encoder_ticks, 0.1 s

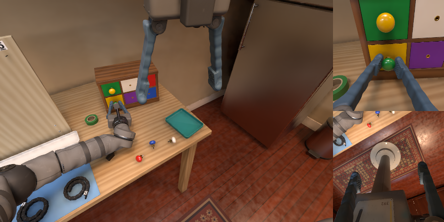R joints 127 33 -81 114 -94 127 -139, 327 -94 1255, 0 0 -100, 5 -100 0, 124. L joints 56 18 -89 74 -5 -80 -64, 761 98 870, 98 14 -13, 11 -97 -22, 24. Camera 100 -18 1430, 70 -16 -70, -22 -98 0
3496,2424,1128,3349,983,3494,461,124,2688,2248,1032,2887,1987,1140,1318,24

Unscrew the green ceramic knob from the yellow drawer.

3497,2424,1128,3349,983,3494,461,124,2624,2238,1141,2882,1910,1180,1617,18
